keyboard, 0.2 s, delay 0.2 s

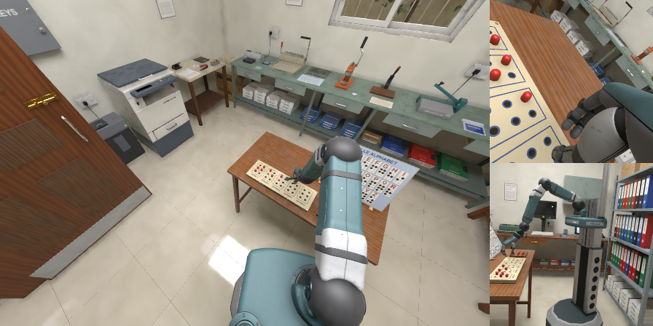R 318 873 572, 0 100 1, 24 -1 97, 23, tips 15 28 125, 21 66 125, 4 65 126. Base. Camera 962, 0 78 63, 100 0 0

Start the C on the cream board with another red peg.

> d35 s33 e5
